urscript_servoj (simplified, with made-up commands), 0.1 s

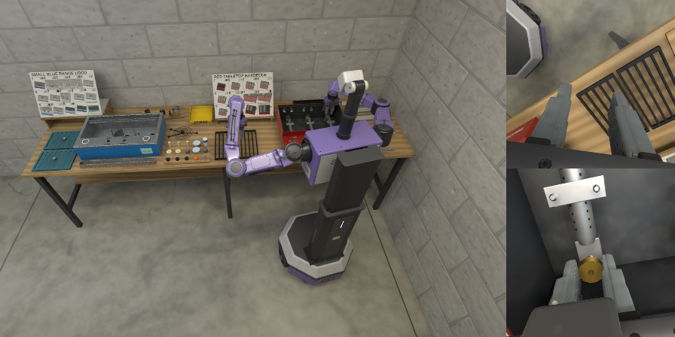R joints 82 36 93 67 -63 -104 -106, 620 -250 109, 0 0 -100, 19 98 0, 25. L joints 128 100 81 118 -8 -163 39, 341 460 315, 0 0 -100, 82 57 0, 40. Torso joints 694. Base. Camera -873 691 1445, 63 -16 -76, -26 -97 0
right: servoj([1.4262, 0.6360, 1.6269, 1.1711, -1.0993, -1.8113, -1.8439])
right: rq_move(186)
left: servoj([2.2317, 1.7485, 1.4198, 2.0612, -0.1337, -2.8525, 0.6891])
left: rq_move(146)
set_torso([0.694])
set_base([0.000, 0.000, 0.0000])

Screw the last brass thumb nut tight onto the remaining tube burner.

right: servoj([1.4107, 0.6324, 1.6192, 1.1644, -1.1196, -1.7799, -1.8611])
right: rq_move(198)
set_base([0.000, 0.000, 0.0001])
